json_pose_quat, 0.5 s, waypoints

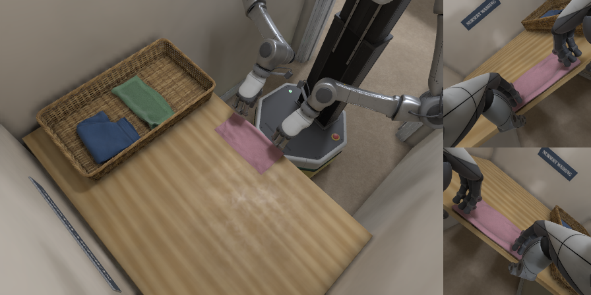R 522 25 48, 0 2 -100, 98 20 0, 26, tips 15 30 134, 25 72 135, 6 72 135, -11 73 131. L 500 194 48, 0 -2 -100, -100 -6 0, 27, tips 15 -29 134, 25 -72 135, 7 -72 135, -11 -72 131. Base. Camera 1070 496 1089, -31 -34 -89, -80 60 6
{"right": {"position": [0.522, 0.025, 0.048], "rotation": [0.007, -0.634, -0.773, -0.005], "gripper": 0.026, "thumb": [0.015, 0.030, 0.134], "index": [0.025, 0.072, 0.135], "middle": [0.006, 0.072, 0.135], "ring": [-0.011, 0.073, 0.131]}, "left": {"position": [0.500, 0.194, 0.048], "rotation": [0.007, 0.727, -0.686, 0.007], "gripper": 0.027, "thumb": [0.015, -0.029, 0.134], "index": [0.025, -0.072, 0.135], "middle": [0.007, -0.072, 0.135], "ring": [-0.011, -0.072, 0.131]}, "base": [0.000, 0.000, 0.000]}

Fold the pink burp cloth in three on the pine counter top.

{"right": {"position": [0.524, 0.025, 0.036], "gripper": 0.027, "thumb": [0.014, 0.030, 0.134]}, "left": {"position": [0.503, 0.195, 0.036], "middle": [0.007, -0.073, 0.135], "ring": [-0.012, -0.072, 0.131]}}
